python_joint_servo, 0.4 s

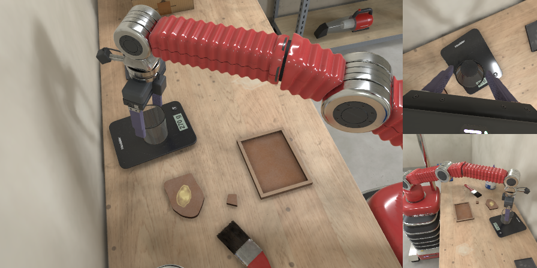R joints -60 60 28 0 83 0, 431 694 967, 8 13 -99, 86 -51 0, 94. Camera -129 623 1627, 58 -6 -81, -20 -98 -7
arm.servo_j([-1.039, 1.050, 0.485, -0.006, 1.456, 0.007])
arm.gripper.move(0.094)

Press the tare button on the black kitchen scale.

arm.servo_j([-0.989, 1.098, 0.304, 0.001, 1.597, -0.011])
arm.gripper.move(0.054)
